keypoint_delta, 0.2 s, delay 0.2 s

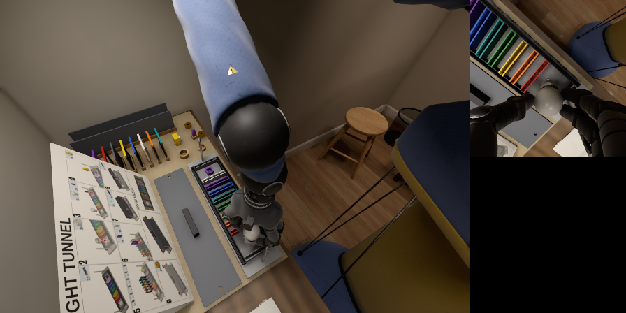R 47 558 202, -1 100 -1, 92 1 -39, 38, tips 0 -32 176, 15 30 178, -15 29 178. Base. Camera 663, 1 78 62, 100 -1 0

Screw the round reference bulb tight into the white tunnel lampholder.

R500500500491499504509499497t500496500i500504500m500505500 B500500500
